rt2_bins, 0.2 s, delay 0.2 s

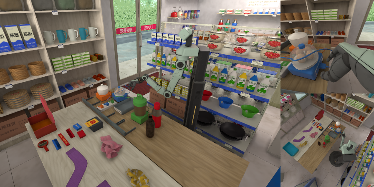R 673 -96 121, 46 37 -80, 65 -76 2, 28, tips 19 23 149, 19 89 150, 8 52 90, -13 49 80. Base. Camera 318 1627 1043, 11 -86 -49, -99 -12 -1

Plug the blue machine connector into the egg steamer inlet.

0 108 131 152 131 124 129 193 128 128 128 128 128 128 128 128 128 128 128 128 128 128 128
